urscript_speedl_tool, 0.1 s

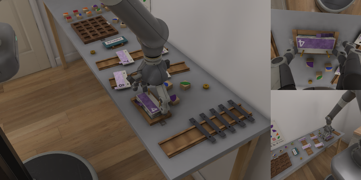R 24 679 726, 0 100 2, -47 -1 88, 114, tips 0 -72 176, 30 95 176, 0 65 178, -30 95 176. Camera 723, -4 66 75, 100 7 0

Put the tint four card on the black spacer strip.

speedl(in_tool([-0.004, -0.003, 0.002, 0.00, 0.00, 0.00]), a=5)
rq_move(90)
set_thumb([0.000, 0.000, 0.000])
set_index([0.000, 0.000, 0.000])
set_middle([0.000, 0.000, 0.000])
set_ring([0.000, 0.000, 0.000])
